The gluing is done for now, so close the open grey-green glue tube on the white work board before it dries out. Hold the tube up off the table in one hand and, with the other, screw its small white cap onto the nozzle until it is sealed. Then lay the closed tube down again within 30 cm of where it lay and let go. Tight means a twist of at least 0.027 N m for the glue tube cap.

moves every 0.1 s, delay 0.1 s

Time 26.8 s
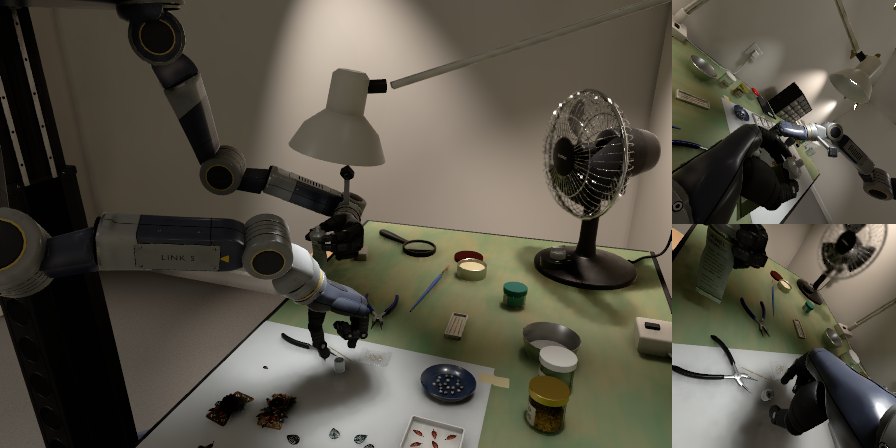C521 R496615419500600500586500552020t515523624i515572626m506543575r490540566l478539560e405556380 L488590469429495430430499571027t516476624i524434625m507434625r490458556l478458551e438568521

hold
hold
hold
hold
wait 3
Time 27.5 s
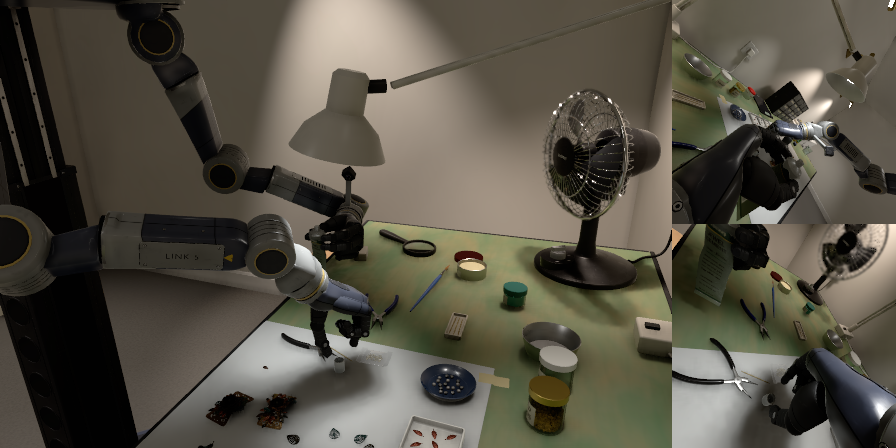C521 R497616420500600500586500552020t515523624i515572626m506543575r490540566l478539560e405556381 L488590469429495430430500571027t516476624i524434625m507434625r490458556l478458551e438568521

R501511499t500501500i500497500 L502502499
R501519499t500505499i501493499m500500498r500500499l501501499
R501520499499499500500t500501500i500498500m500500499r501500500l501500500
R502518499t500505500i500495499m500500499r500500499l500500499
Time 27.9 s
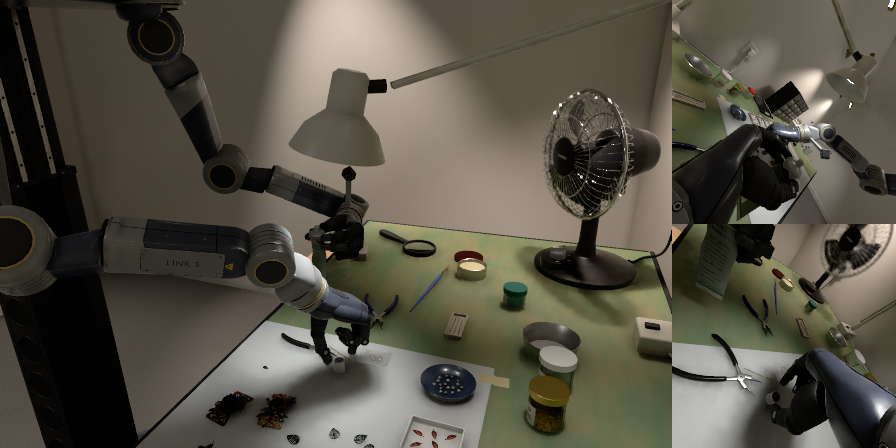C521 R496621420500600500585500552015t515525624i516567625m506543573r490540565l479539559e406557382 L488590469429495430430499571027t516476624i524434625m507434625r490458556l478458551e438568521

R501513499t500500501i499500500m500500501r500500501l500500501
Rt500502500i500496500r499500500l500500499
R502503499t500499500i500501500r500500501l501500500
Rt500504500i500497500
Rt500504500i500496500
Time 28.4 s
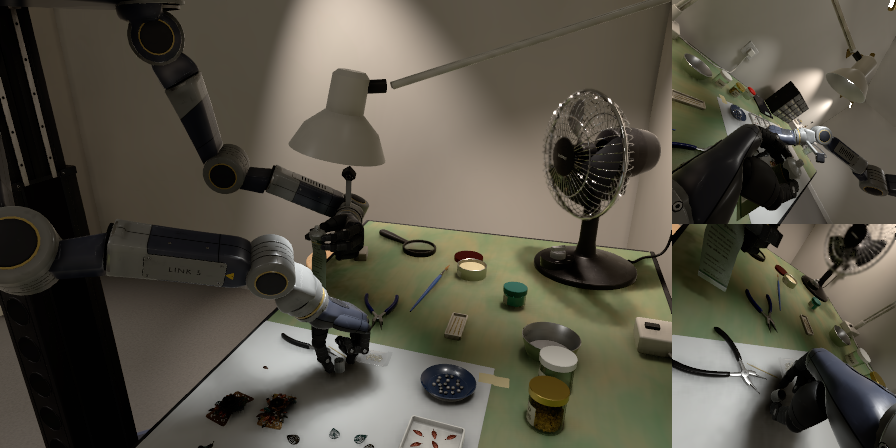C521 R496624420500600499585500552013t515526624i515566625m506543574r490540566l479539559e406557383 L488590469429495430430500571027t516476624i524434625m507434625r490458556l478458551e438568521

Rt500504500i500496500
Rt499504500i500495500
Rt499504500i500495500
Rt500504500
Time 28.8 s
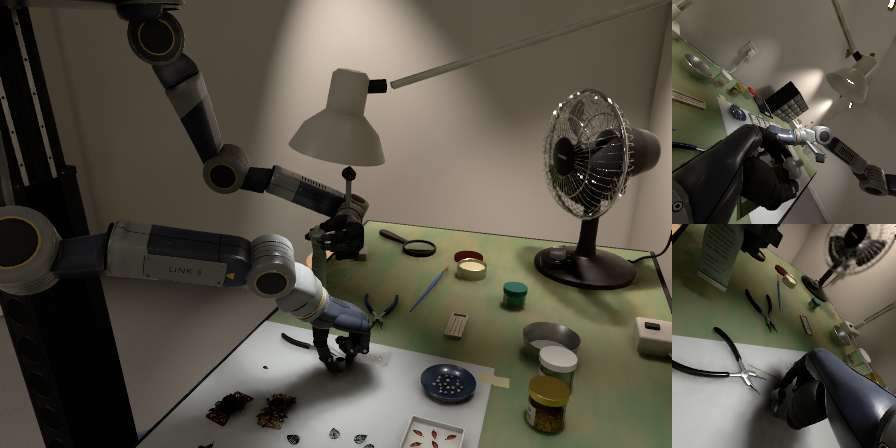C521 R496624420500600499585500552006t515531624i515561625m506543574r490540566l479539559e406557383 L488590469429495430430499571027t516476624i524434625m507434625r490458556l478458551e438568521

Rt500501499i500498499
Rt501506498i501494498m500500499r500500498l500500499
Rt502510497i502490497m500500497r500500497l500500497
Ri501491497
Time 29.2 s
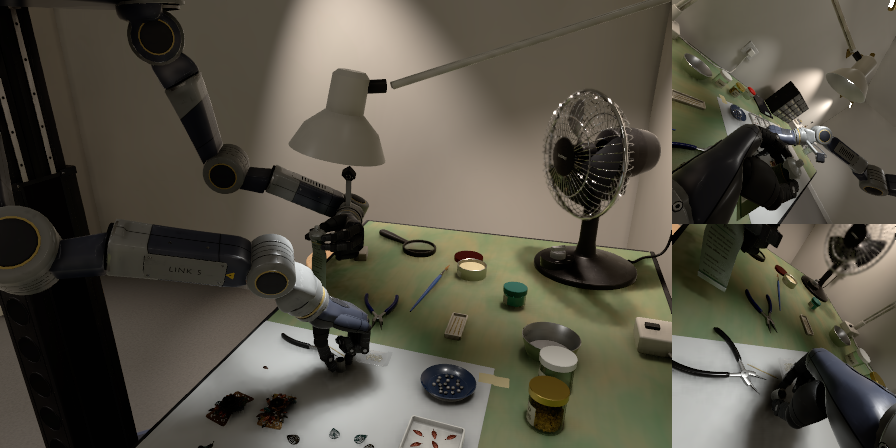C521 R496624420500600499585500552005t515532624i516560625m506543574r490540565l479539559e406557383 L488590469429495430430499571027t516476624i524434625m507434625r490458556l478458551e438568521

Rt501510497i501491497m500500497r500500497l501500497
Rm500500497r500500497l501501497
Rm500500497
Rm500500497r500500497l500500498
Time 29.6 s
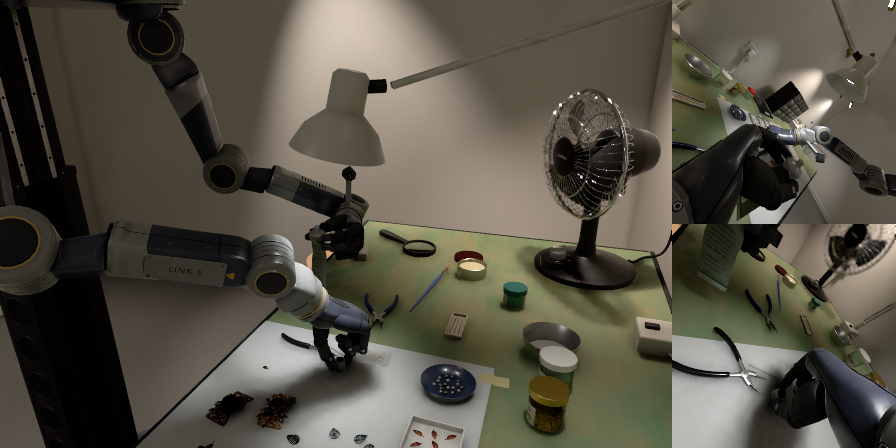C521 R496624420500600499585500552004t515533624i516559625m506544570r490540561l479540555e406557383 L488590469429495430430499571027t516476624i524434625m507434625r490458556l478458551e438568521

Rm500500497l500500498 Lt499491499r500499499
R502501499t500508498i501493498m500500497r500501497l500500498
R501494499t500505499i500496499m500500497l500501499
R501484501501501500500t500504499r499502499
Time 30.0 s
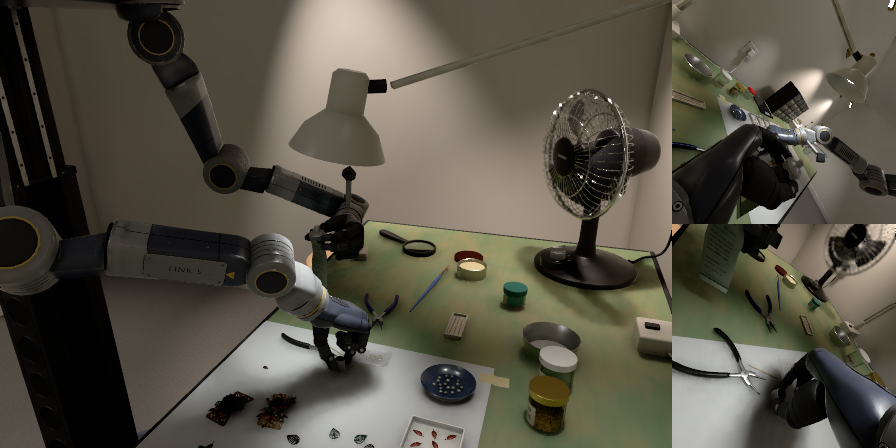C521 R496622420500600499585500552004t515532624i516560625m507544566r490541558l479540552e405557382 L488590469429495430430499571027t514476625i524434625m507434625r490457556l478458551e438568521

R498477508501505500500m500500501r499501501l500501501
R495473516500509500500
R492472524500513500500t501505499l500500501 Lt501491498
R491472529500516501500t501506499i501494498
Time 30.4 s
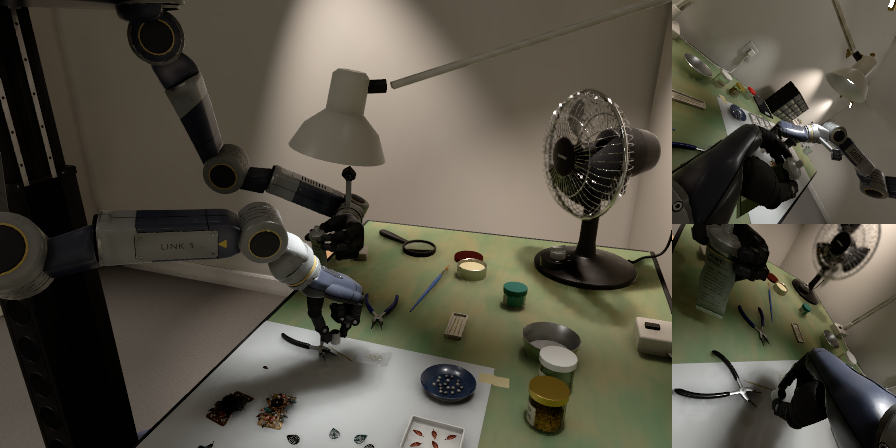C521 R494610427501600500591499541005t515532624i516560625m507544567r490542559l478541553e402559383 L488590469429495430430499571027t514476625i524434625m507434625r490457556l478458551e438568521

R492469528500516501500t501507498i501493498
R493464524500514500500t501508498i501492498m500501498r500501499l501500499e502503508
R495460519500512500500t501509497i501492497r500501498
R496459517500511501500t501510498i502490497m500501497l500501498
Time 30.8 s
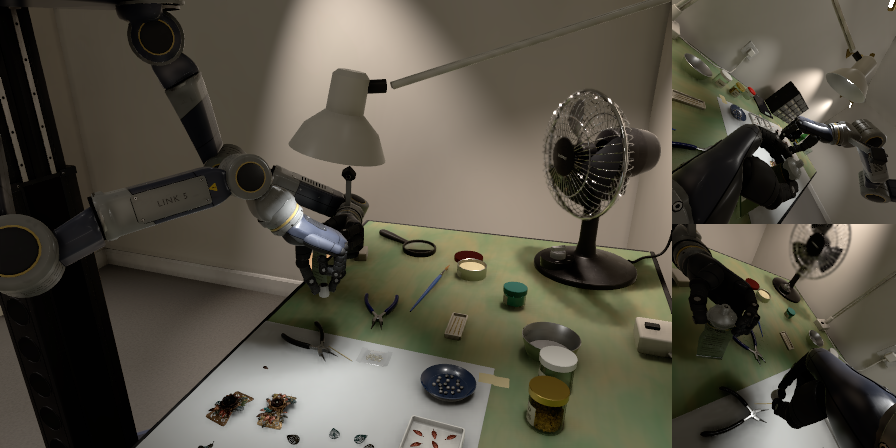C521 R490593438501600500598499520004t515533624i516560625m507545565r490542558l479541553e404560387 L488590469429495430430500571027t515476625i524434625m507434625r490457556l478458551e438568521

R496460518500510501500r500501498
R496462521500509500500t501510497
R497470529500507500500i501491497m500500499
R498481538500505501500e527487519
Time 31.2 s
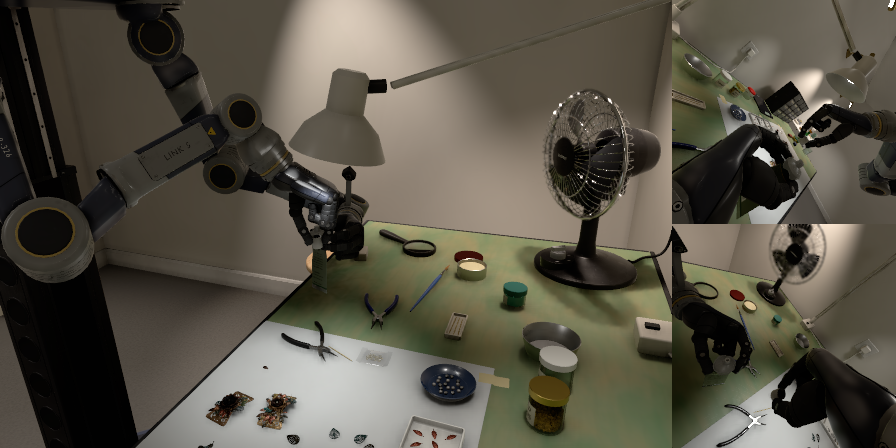C521 R488576448501600500600499506004t515533624i516559625m507545563r490543556l478542551e415555392 L488590469429495430430500571027t515476625i524434625m507434625r490457556l478458551e438568521

R500492539t501508498i501492497r500500499e524488521
R501499536t501507498i501493498e517492522 Lt502491498m499505499
R502502528t501506498i501494498m500500501r500500501e511495518
R502502518t501504499i500496499m500499502l501499501e507496513
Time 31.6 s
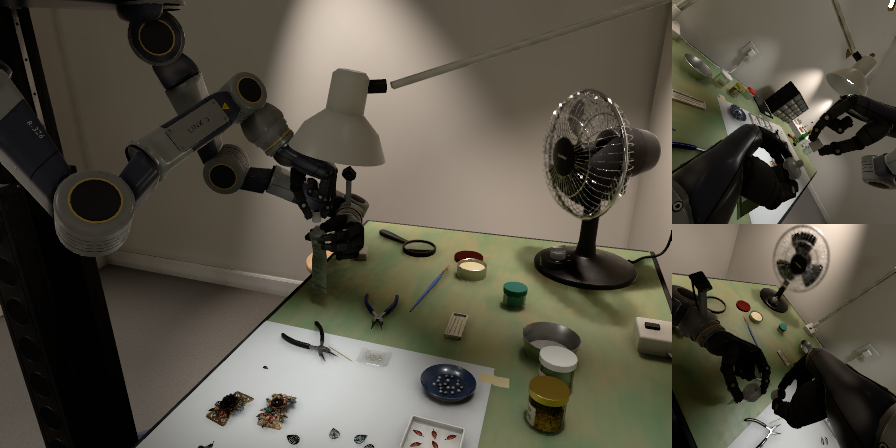C521 R488573464500600500600500504005t515533624i516560625m507545563r490543556l478542551e423551400 L488590469429495430430500571027t516476625i524434625m506434625r490457556l478458551e438568521

R501502508m500499503r500499502l501499502
Rm500499503r500499502l501499502
Rr500499502
hold
hold
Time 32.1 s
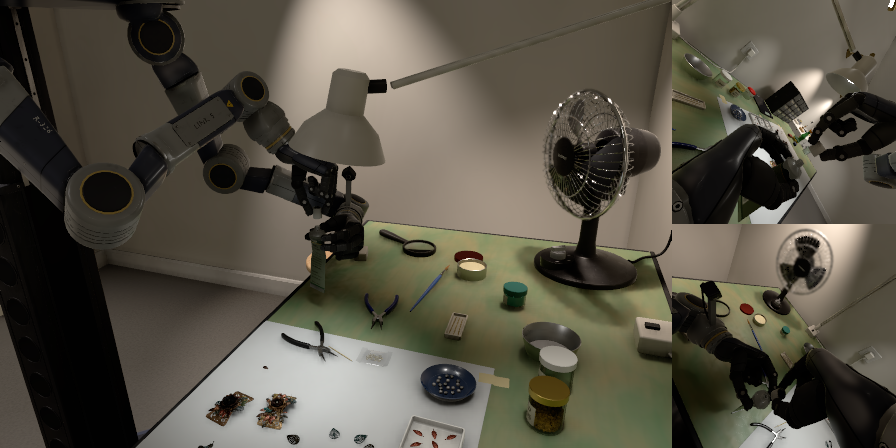C521 R488574467500600500600500504005t515532624i516560625m507544566r490542559l479540554e424550401 L488590469429495430430500571027t516476625i524434625m506434625r490457556l478458551e438568521

hold
hold
R500501499
hold
R501501499
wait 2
R501505503498500501500
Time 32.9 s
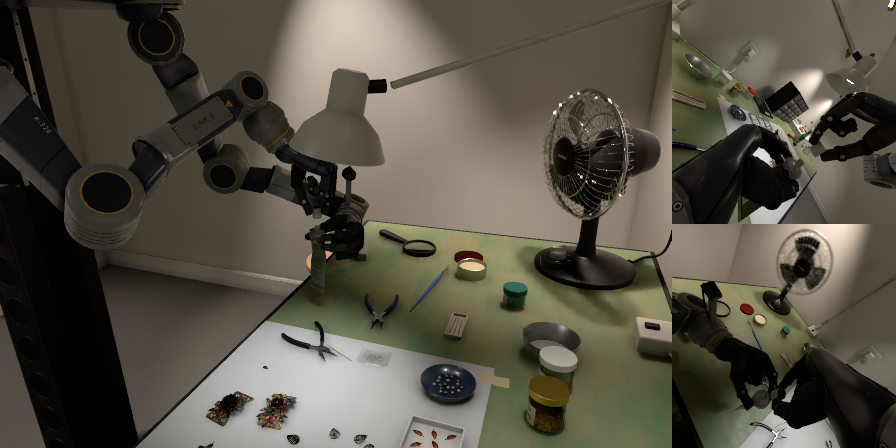C521 R488573467500600500600500504005t515532624i516560625m507544566r490542559l479540554e424550401 L488590469429495430430500571027t516476625i524434625m506434625r490457556l478458551e438568521

R501509505497500502500 Lt500491498i500503500
R502510504497500502500
R502510502
R501510500
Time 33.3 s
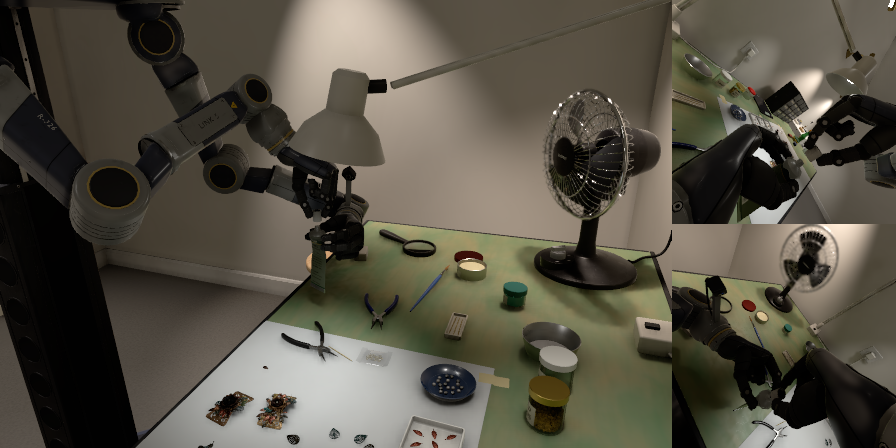C521 R488576469498600496600503504005t515532624i516560625m507544566r490542559l479540554e426549404 L488590469429495430430500571027t516475624i524433626m506434626r490457556l478458551e438568521

R500509498500499500500
R501506498500492500500
R501503499501485500500
R501502499501483501500
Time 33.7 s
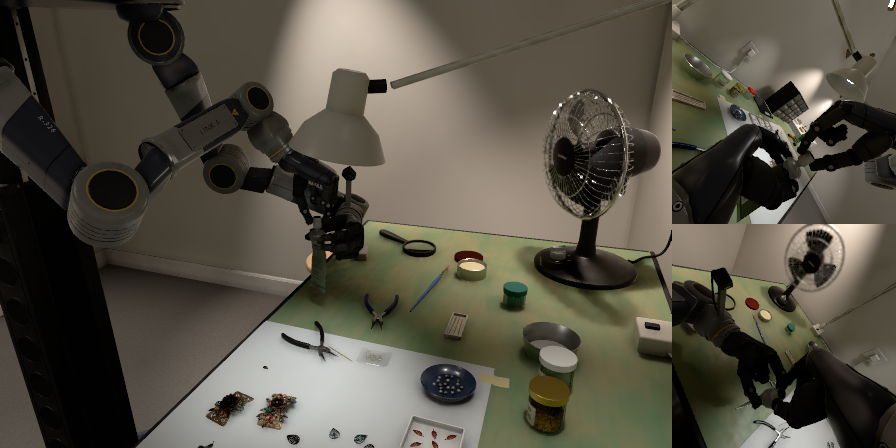C521 R488579468498600496599503512005t515532624i516560625m507544566r490542559l479540554e424551402 L488590469429495430430500571027t516475624i524433626m506434626r490457556l478458551e438568521

R501502499501482501500
R501502499501482501500
R501502499501482501500e499498489
R502502499501482501500
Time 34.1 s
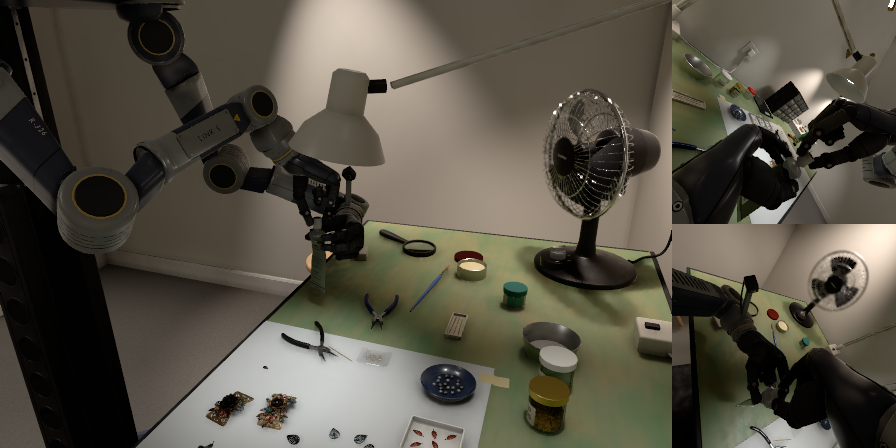C521 R488579469498600496592504539005t515532624i516560625m507544566r490542559l479540554e423550397 L488590469429495430430499571027t516475624i524433626m506434626r490457556l478458551e438568521

R502502499501482500500
R501503499501482500500
R501503499500484501500
R501502499500497501500
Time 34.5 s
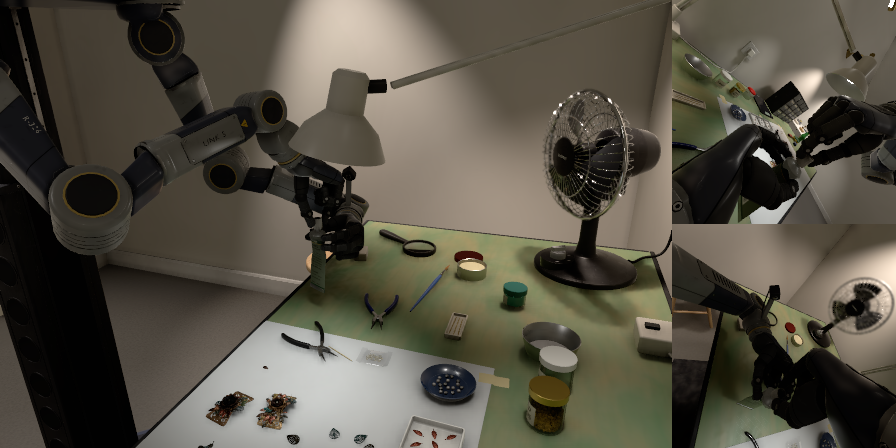C521 R488580469498600497578504562005t515532624i516560625m507544566r490542559l479540554e424548394 L488590469429495430430500571027t516475624i524433626m506434626r490457556l478458551e438568521

R501502499500511500500
R500502499500517499500t499504499m500500501r500500501l500500501
R501501499500517499500 Lt499492498i499504499
R501501499500511500500
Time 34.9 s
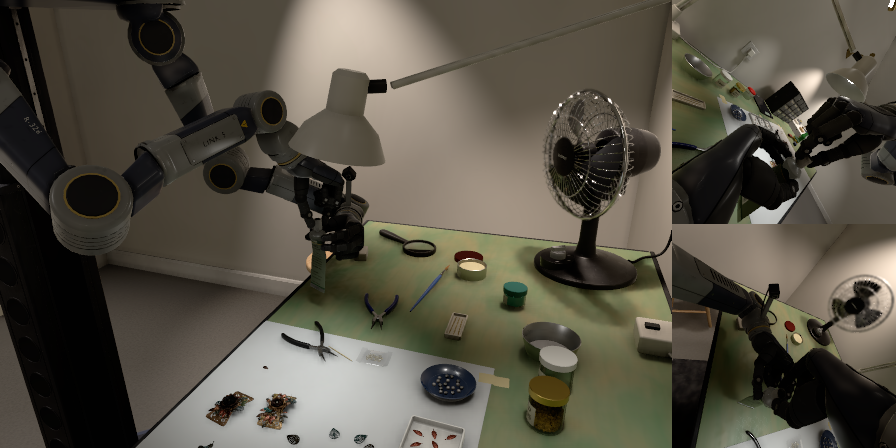C521 R488580469498600497586504550005t515532624i516560625m507544567r490542560l478540554e423550396 L488590469429495430430500571027t516476624i524433626m506434626r490457556l478458551e438568521

R502502499500504500500
hold
hold
Lt501490498i499504499m500506498
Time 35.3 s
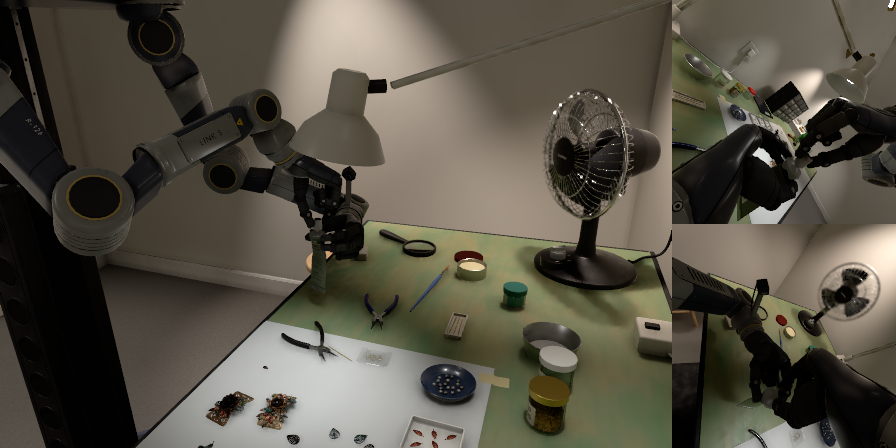C521 R488580469498600497590503544005t514532624i516560625m507544567r490542560l478540555e423550397 L488590469429495430430499571027t514476624i524434625m506434626r490457556l478458551e438568521

Lt501484496i499507498m500509497r499500501
R501501499
Lt502483496i499508498m500509497
Lr500499499
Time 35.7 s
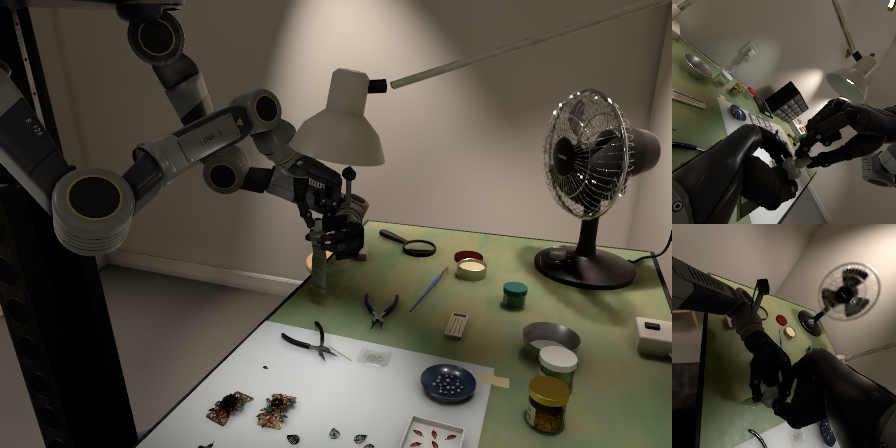C521 R488580469498600497590503544005t514532624i516560625m507544567r490542560l478540555e423550397 L488590469429495430430500571026t515475624i524434625m506434625r490457556l478458551e438568521

Rt502504499
hold
hold
L502503498
